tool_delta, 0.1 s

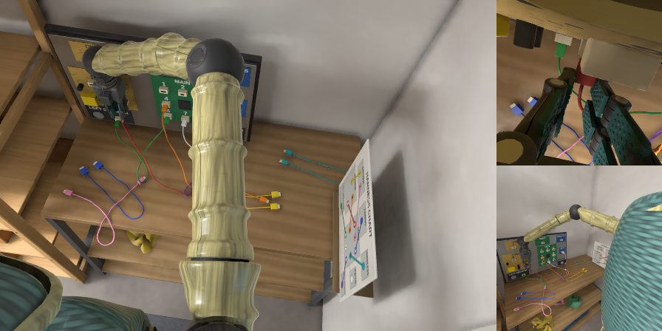R -358 1004 804, 1 100 5, 99 -1 -14, 21. Camera 1954, 7 85 52, 100 -8 0

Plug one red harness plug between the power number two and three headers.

R505500500500506500479
